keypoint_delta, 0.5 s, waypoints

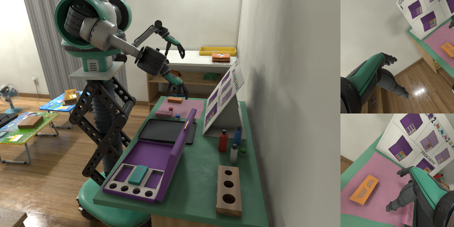R 27 486 1201, -1 100 -2, 95 1 -31, 96, tips 15 -12 123, 24 106 124, 6 106 125, -10 41 66, -21 39 59. L 18 334 1523, 0 100 1, -97 -1 24, 96, tips 15 12 123, 21 -106 124, 4 -106 125, -13 -107 122, -28 -104 102. Base. Camera 1358, -1 45 90, 100 2 0

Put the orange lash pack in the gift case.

R489524578502501505502500505t500500501i500499500m500500500r500500500l500500500 L500500500500500500500500500
